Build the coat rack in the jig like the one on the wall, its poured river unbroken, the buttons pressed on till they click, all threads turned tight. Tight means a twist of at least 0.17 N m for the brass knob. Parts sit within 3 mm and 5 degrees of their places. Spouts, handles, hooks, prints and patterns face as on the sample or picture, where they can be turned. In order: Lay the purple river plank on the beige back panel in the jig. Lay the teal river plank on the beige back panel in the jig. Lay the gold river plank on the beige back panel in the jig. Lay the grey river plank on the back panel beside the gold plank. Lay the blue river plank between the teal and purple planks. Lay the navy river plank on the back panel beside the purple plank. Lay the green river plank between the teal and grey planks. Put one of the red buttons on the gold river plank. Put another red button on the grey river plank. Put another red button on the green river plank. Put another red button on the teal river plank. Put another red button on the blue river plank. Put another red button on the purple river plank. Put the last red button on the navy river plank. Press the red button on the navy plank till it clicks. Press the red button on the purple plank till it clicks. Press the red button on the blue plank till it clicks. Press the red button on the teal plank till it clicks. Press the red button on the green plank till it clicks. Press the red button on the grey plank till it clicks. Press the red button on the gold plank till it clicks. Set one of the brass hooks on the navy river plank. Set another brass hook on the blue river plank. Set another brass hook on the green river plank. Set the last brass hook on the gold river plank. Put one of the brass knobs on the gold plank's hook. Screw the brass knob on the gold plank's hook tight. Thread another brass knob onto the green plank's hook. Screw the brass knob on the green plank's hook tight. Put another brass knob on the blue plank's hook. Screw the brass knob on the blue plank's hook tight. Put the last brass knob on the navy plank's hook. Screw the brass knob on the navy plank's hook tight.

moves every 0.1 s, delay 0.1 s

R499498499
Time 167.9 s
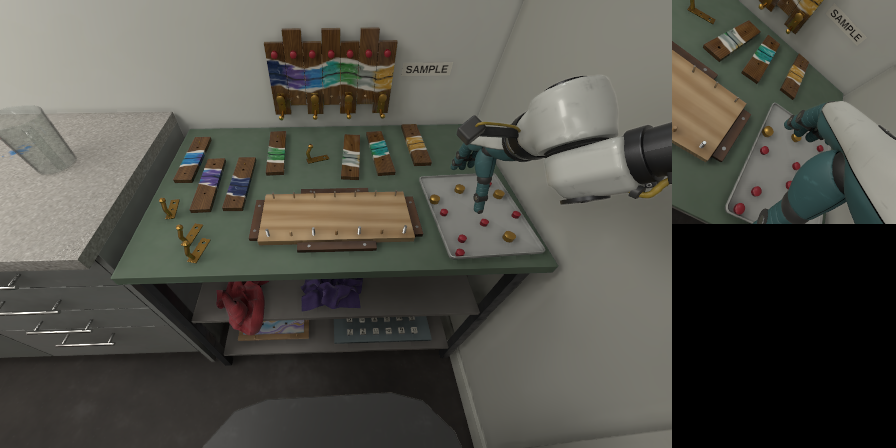C550 R562592354500600500495500600096t515488623i521606624m504606625r487607622l472604602e596497271 E497547

hold
Ri501500500r500489501l500498501
Ri502500500m501500500r500458494l502476507
Ri502500500m502500500r502437467l506446496
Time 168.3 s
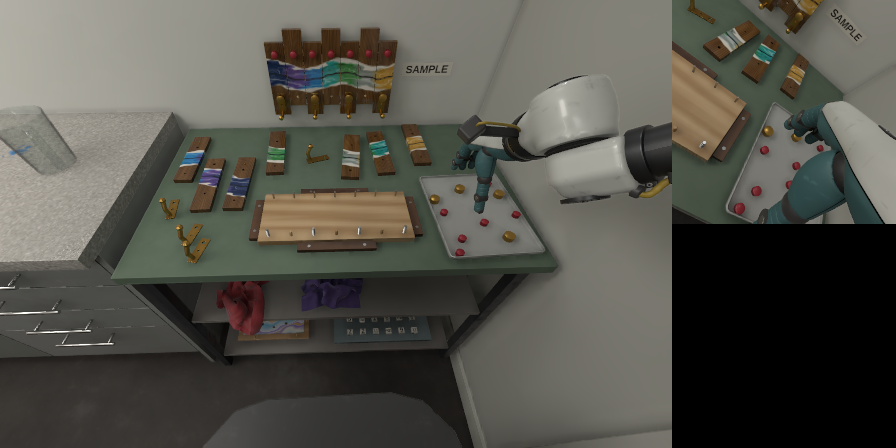C550 R562592354500600500495500600096t515488623i522605624m504606625r487589622l472597606e596497271 E497547

Rm502500500r503450448l507440468
Rl505463455
Rl501489465
Rl500500486
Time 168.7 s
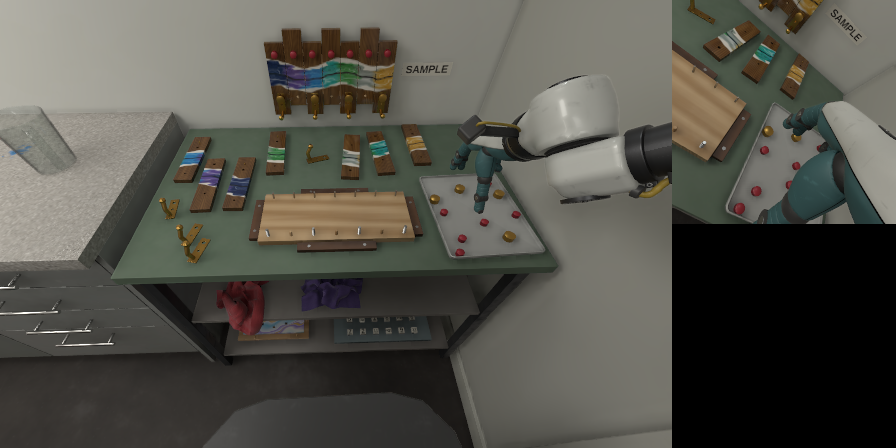C550 R562591354500600500495500600096t515488623i523606624m506606625r490539572l479538570e596497271 E497547

Rr500501495l500501494
B501503502
Rr500500498 B505510507
Rr500500499 B509519514
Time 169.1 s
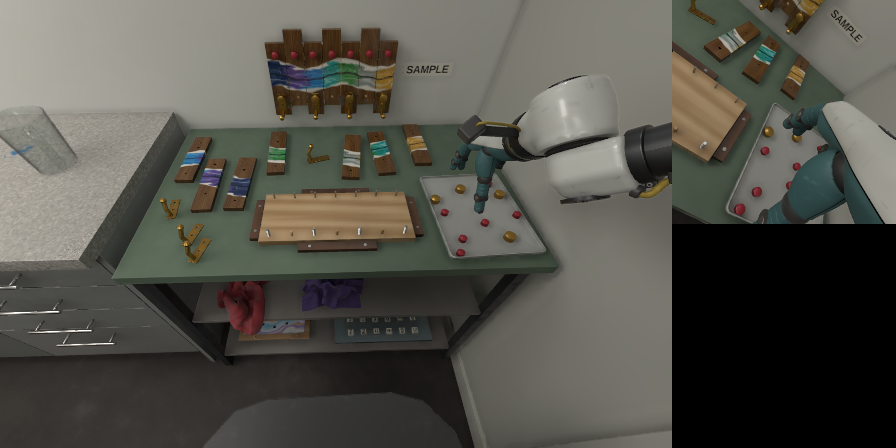C549 R561591354499600500495500600096t515488623i523606624m506606625r490540567l479539560e595497272 E497547

B514529520
B518539526
B521546532
B523552536
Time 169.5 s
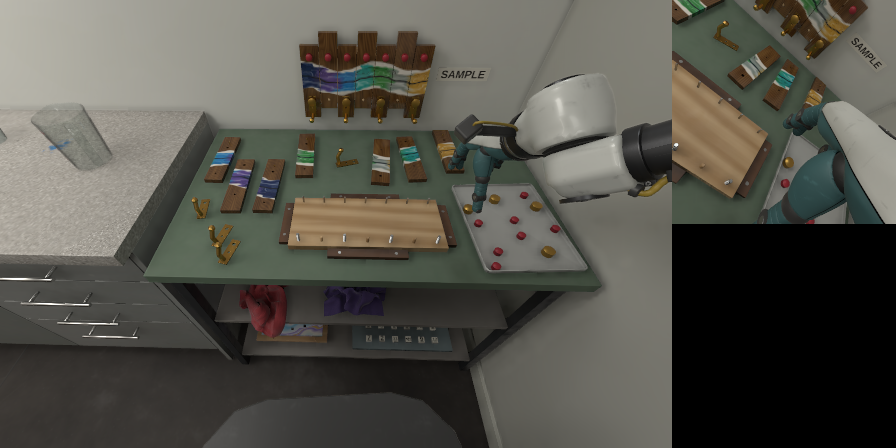C550 R560591354500600500495500600096t515488623i523606624m506606625r490540566l479539560e594496271 E497547

B526558540
B527561542
B527561542
B527562543
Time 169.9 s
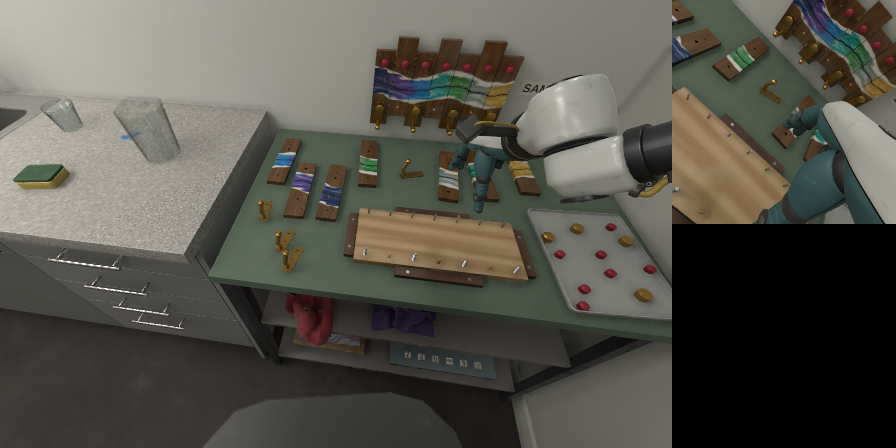C550 R561592354500600500495500600096t515488623i523606624m506606625r490540566l479539560e600496267 E497547

B526560541
B525556539
B523550535
B519543530
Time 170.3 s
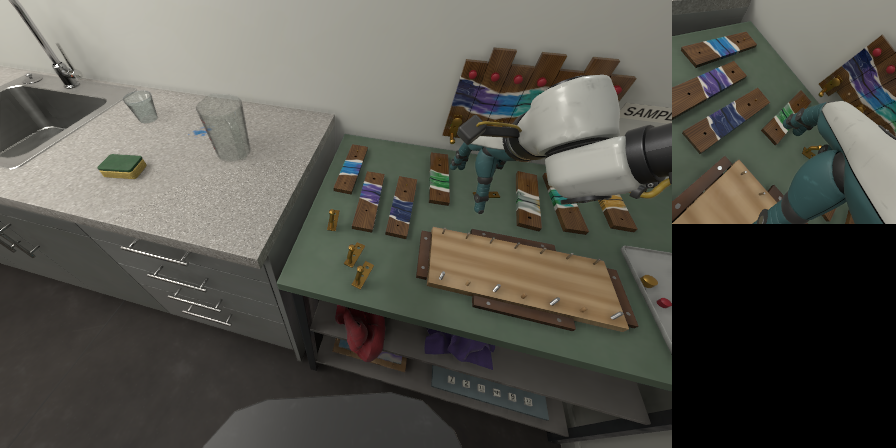C550 R562591353500600500495500600096t515488623i523606624m506606625r490540566l479539560e598497270 E497547

B516535524
B512526519
B508517512
B504508506
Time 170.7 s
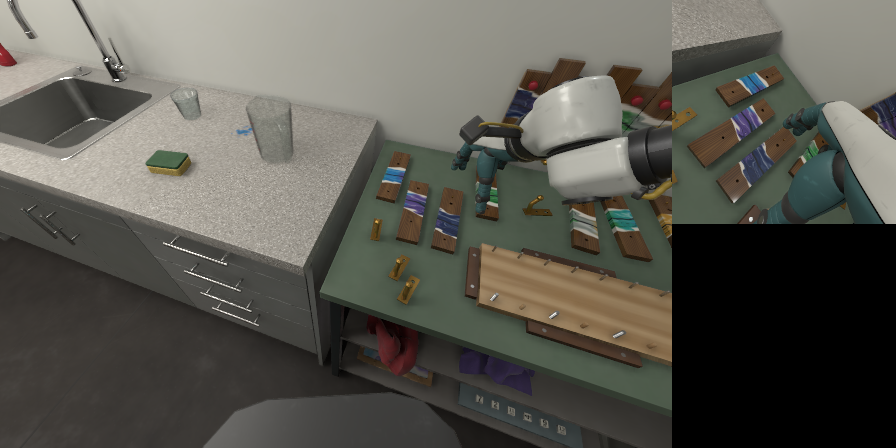C550 R562591353500600500495500600096t515488623i523606624m506606625r490540566l479539560e599497269 E497547

hold
hold
hold
hold
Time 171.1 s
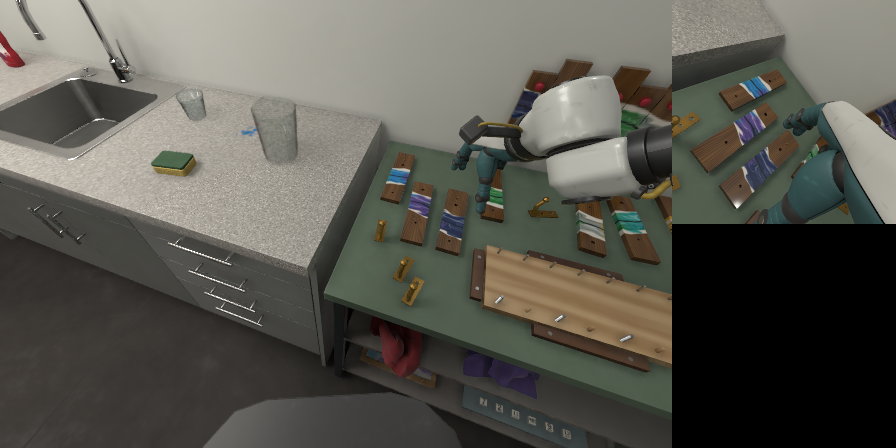C550 R562592354499600500495500600096t515488623i523606624m506606625r490540566l479539560e596497271 E497547

hold
R497501500
R499508499e505512500
R500517499e506521500
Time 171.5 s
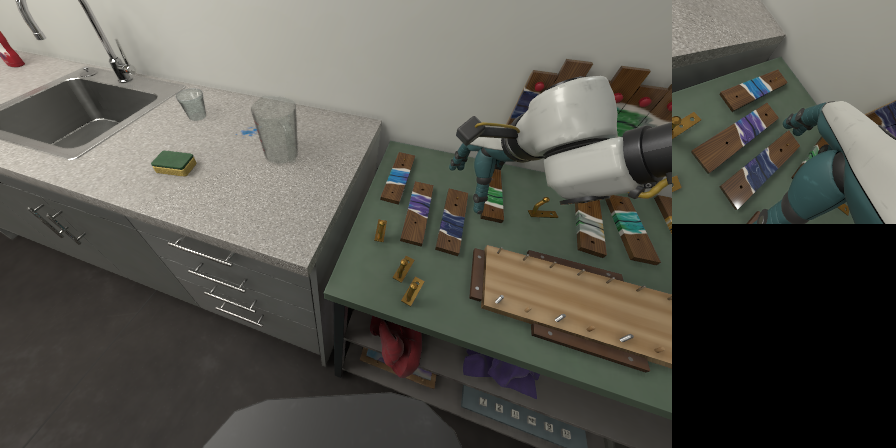C550 R562592354500600500495500600096t515488623i523606624m506606625r490540566l479539560e596497271 E497547

R500524499e506527501
R499522500500500500500e506526501
R498517500e505523499
R498510499e504519495
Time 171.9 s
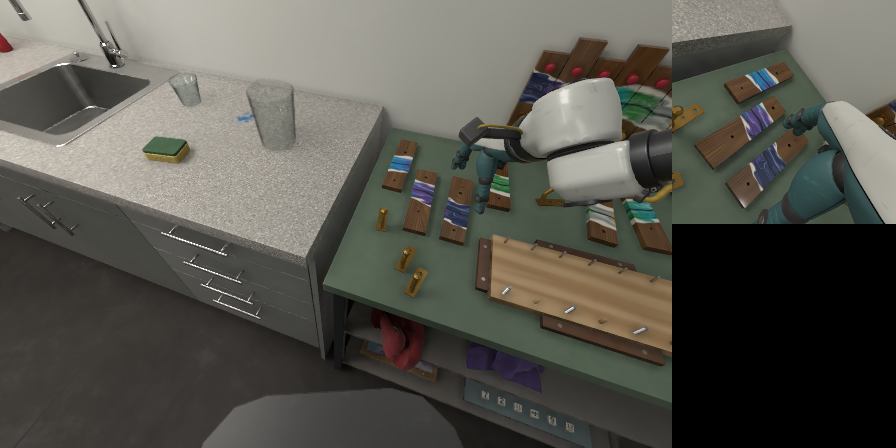C551 R562593351500600499495500600096t515488623i523606624m506606625r490540566l479539560e598498269 E497547

R499502498
R499497498
hold
hold
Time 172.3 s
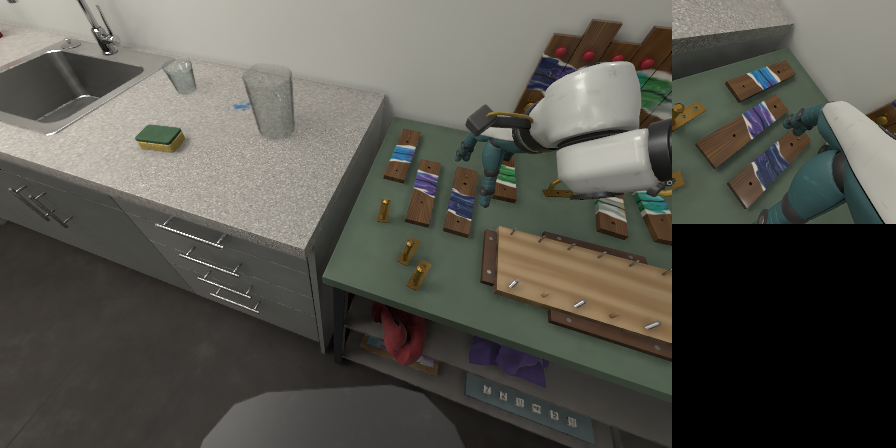C552 R562590349500600500495500600096t515488623i523606624m506606625r490540566l479539560e599497266 E497547

hold
E499500
E486503
E459508
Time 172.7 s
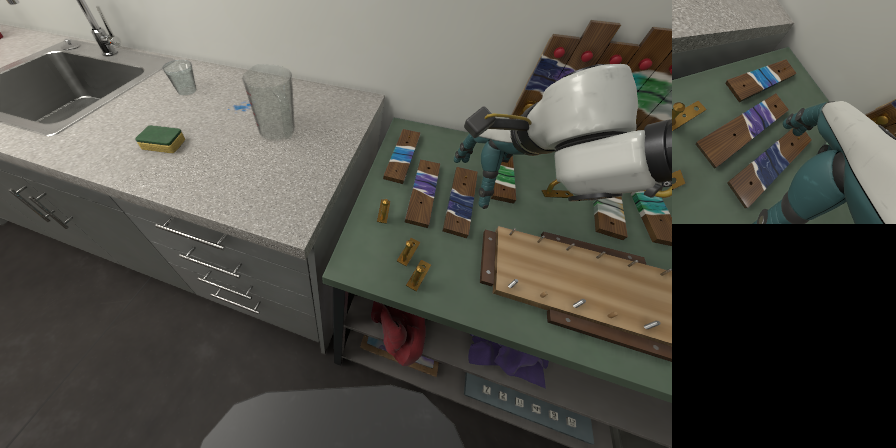C552 R562590350500600500495500600096t515488623i523606624m506606625r490540566l479539560e599497267 E497547

E426514
E399518
R499498499 E390520
E400518
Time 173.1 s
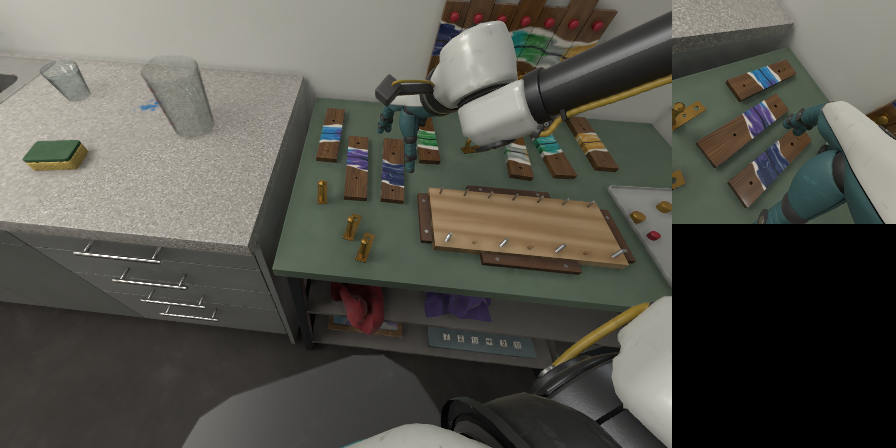C555 R522589364500600500464500593096t515488623i523606624m506606625r490540566l479539560e583496296 E479551

E430513
hold
hold
hold
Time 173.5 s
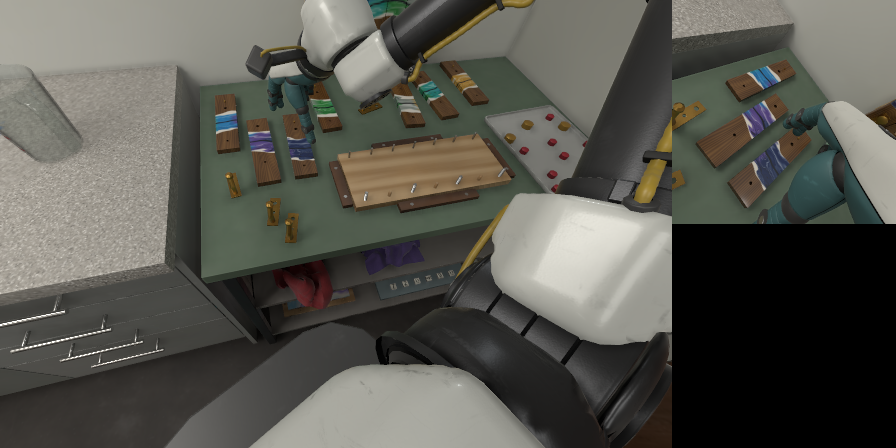C557 R482589365500600500439500579096t515488623i523606624m506606625r490540566l479539560e560495318 E462554

hold
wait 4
R501498500501501501500
R503497502
R506495504501501501500
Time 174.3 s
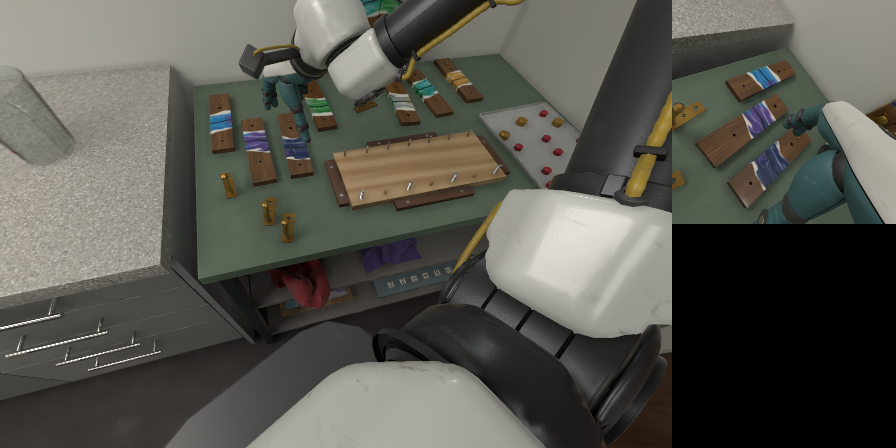C557 R481589365500600500438500579096t515488623i523606624m506606625r490540566l479539560e560496319 E461554

R508494506502502502500
R510493507502503502500
R512493509502503502500
R513493510503503503500
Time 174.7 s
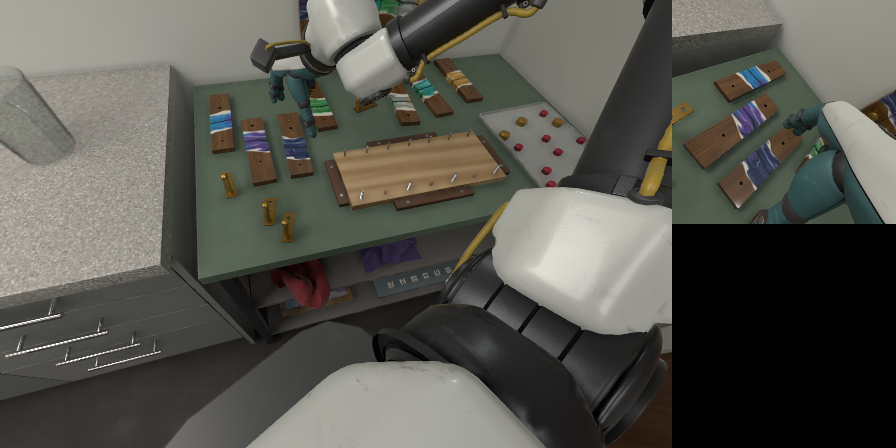C557 R485587369497600502441496581096t515488623i523606624m506606625r490540566l479539560e569501319 E461554

R515494510503503503500
R516496509502504503500
R516497509501504503500
R517499508501504503500
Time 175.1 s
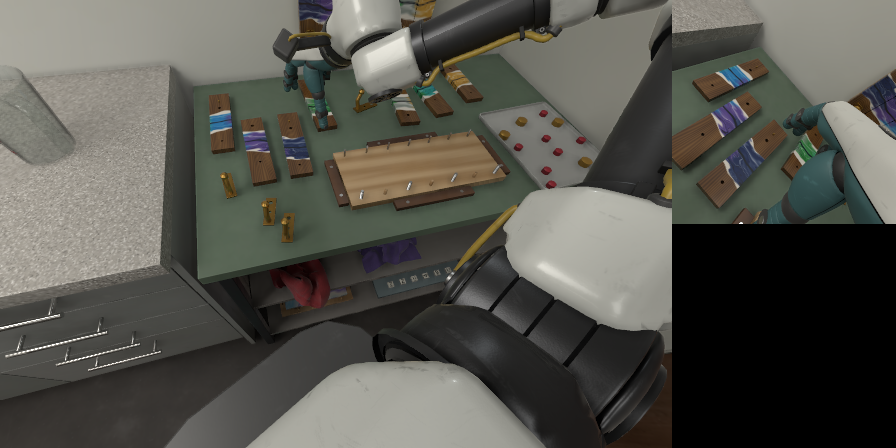C557 R491585374492600505446491583096t515488623i523606624m506606625r490540566l479539560e581514319 E461554

R516501506500503502500
R514504504500503503500
R512505503499503503500
R510507501498502502500
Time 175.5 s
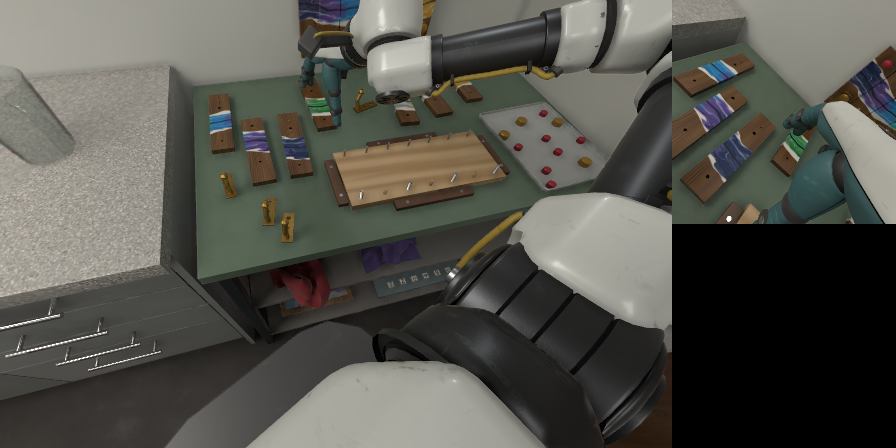C557 R497586376489599506449489586096t515488623i523606624m506606625r490540566l479539560e589527319 E461554

R507509499498501502500
R503510497497500502500
R500510495497499503500
R498510495497498502500
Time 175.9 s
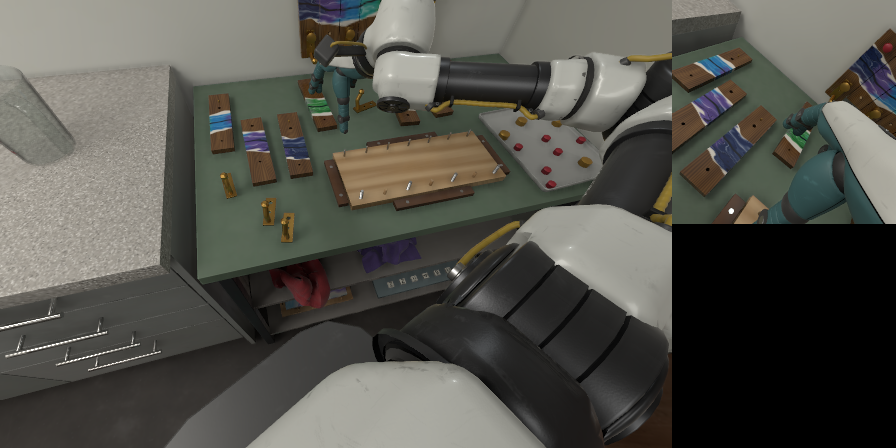C557 R501591376485599502451491587096t515488623i523606624m506606625r490540566l479539560e594552318 E461554

R495511493497498502500e495545497
R495509493497497502500e493545499
R492508492496497503500e490544499
R492505493497497502500
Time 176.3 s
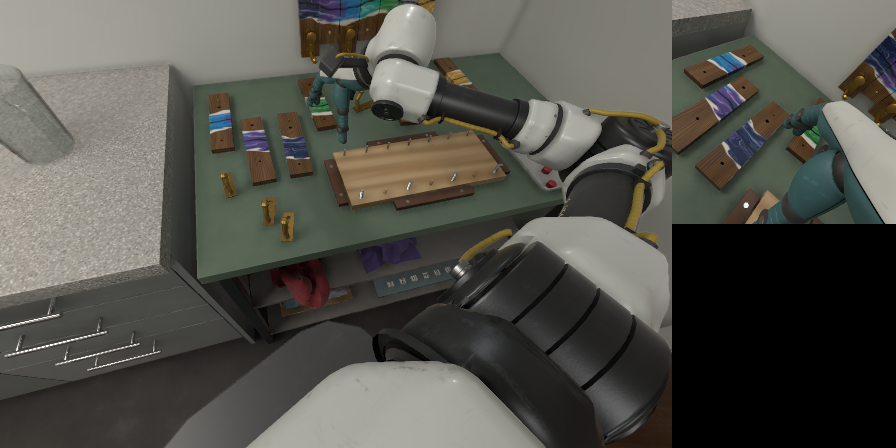C557 R500595374481598497449493586096t515488623i523606624m506606625r490540566l479539560e592565317 E461554

R492506493498497501500
R492503494499497501500
R493503495499498501500
R495502496499498501500
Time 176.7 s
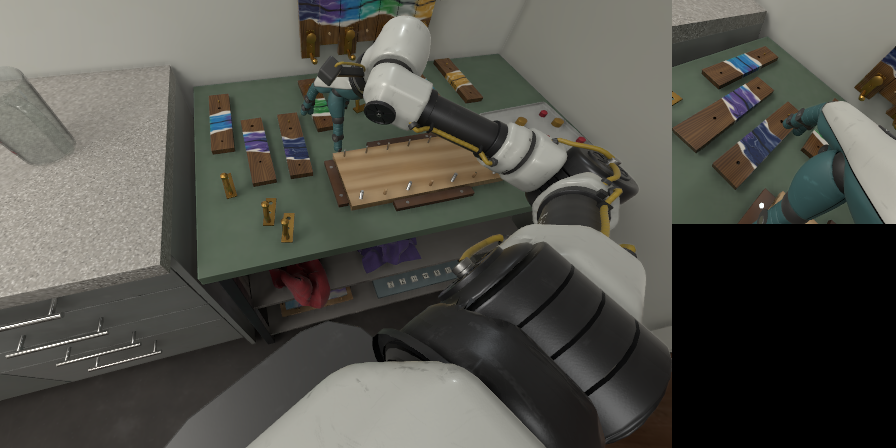C557 R497598371479598493445494583096t515488623i523606624m506606625r490540566l479539560e588577316 E461554

hold
R498499499
hold
hold
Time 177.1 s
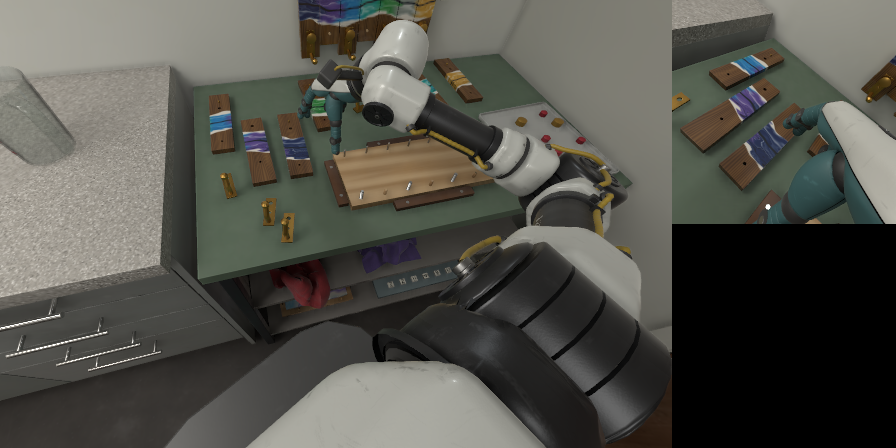C557 R496599370478597492444495583096t515488623i523606624m506606625r490540566l479539560e587580316 E461554

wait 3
R498497498
R498496498
hold
R498498499
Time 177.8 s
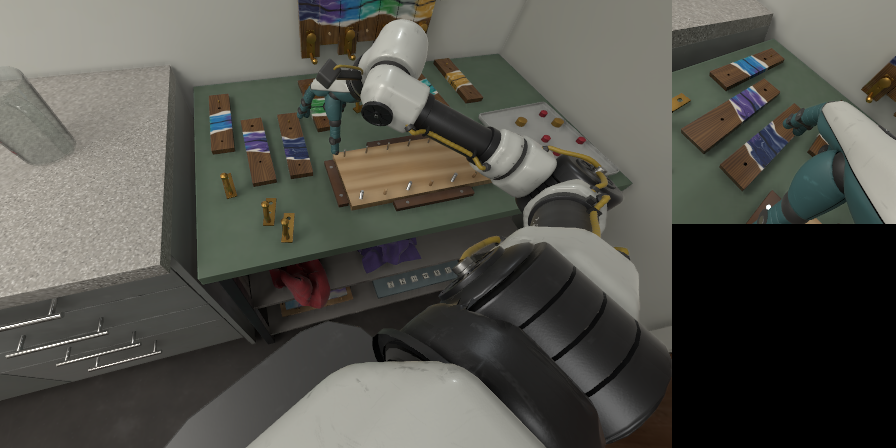C557 R495598370478597492444495583096t515488623i523606624m506606625r490540566l479539560e587580316 E461554

hold
hold
R495500501500505500500t500511501i500492501m500488500
R491502503500511500500
